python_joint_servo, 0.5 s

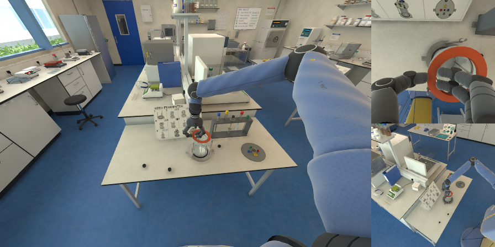R joints 103 30 -119 103 -67 6 -107, 753 -146 987, -1 0 -100, -2 -100 0, 17, tips 0 -22 158, 15 18 160, -15 17 160. Torso joints 812. Base. Camera 142 -16 1637, 76 -9 -65, -12 -99 0
arm.servo_j([1.801, 0.528, -2.069, 1.803, -1.164, 0.108, -1.874])
arm.gripper.move(0.017)
arm.move_thumb(0.000, -0.022, 0.158)
arm.move_index(0.015, 0.018, 0.160)
arm.move_middle(-0.015, 0.017, 0.160)
torso.move(0.812)
base.move(0.000, 0.000, 0.000)

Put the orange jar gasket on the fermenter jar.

arm.servo_j([1.778, 0.528, -2.076, 1.795, -1.149, 0.086, -1.882])
arm.gripper.move(0.002)
arm.move_thumb(0.000, -0.018, 0.157)
arm.move_index(0.015, 0.013, 0.158)
arm.move_middle(-0.015, 0.013, 0.158)
